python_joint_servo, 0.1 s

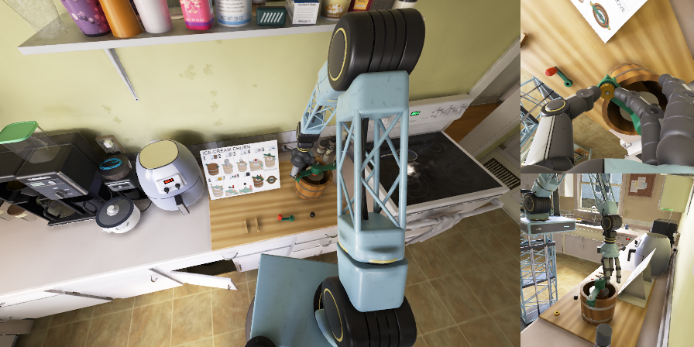R joints -13 39 -4 114 5 27 30, 651 101 217, 1 0 -100, 90 -43 1, 21, tips 0 -23 175, 30 94 176, 0 21 178, -30 94 176. Torso joints 743. Camera 14 213 1027, 60 8 -80, 13 -99 0
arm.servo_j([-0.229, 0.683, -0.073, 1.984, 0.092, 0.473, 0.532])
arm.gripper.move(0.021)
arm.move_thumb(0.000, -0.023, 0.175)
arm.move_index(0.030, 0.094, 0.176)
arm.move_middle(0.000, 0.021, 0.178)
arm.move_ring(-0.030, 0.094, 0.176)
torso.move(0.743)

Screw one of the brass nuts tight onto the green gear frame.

arm.servo_j([-0.231, 0.681, -0.074, 1.983, 0.092, 0.476, 0.533])
arm.gripper.move(0.006)
arm.move_thumb(0.000, -0.001, 0.165)
arm.move_index(0.030, 0.095, 0.176)
arm.move_middle(0.000, -0.015, 0.158)
